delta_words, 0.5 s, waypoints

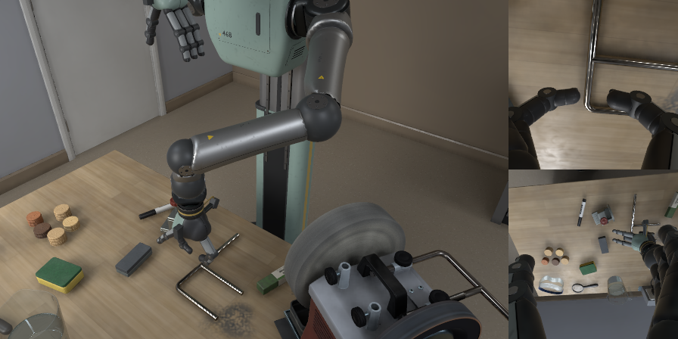R -194 324 963, 0 100 0, 79 0 -62, 126, tips 0 -75 145, 23 74 147, 0 74 147, -23 74 147. L -144 773 719, -1 100 0, 80 0 -60, 25, tips 0 23 129, 23 -103 129, 0 -21 130, -23 -103 129. Camera 831, 0 58 82, 100 0 0

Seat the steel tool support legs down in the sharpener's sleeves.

R right 1 tipaway 0 L left 5 down 60 away 3 cw 2 open 1t500499500i500501501m500500500r500501501
